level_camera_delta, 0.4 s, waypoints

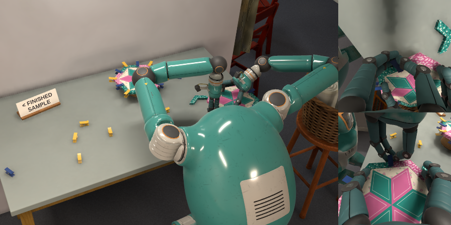R 292 1289 1525, -72 57 -39, -54 -10 83, 117, tips 0 -64 147, 12 70 147, -12 69 147. L 246 1308 1488, 0 100 0, -3 0 100, 0, tips 0 9 145, 12 1 143, -12 -8 147. Base. Camera 2182, 3 67 74, 100 -5 0

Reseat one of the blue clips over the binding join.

R499494500502500501506t500494499i500500500m500500499 L500500500500500500500t500487494i500502499m500515493 B500500500
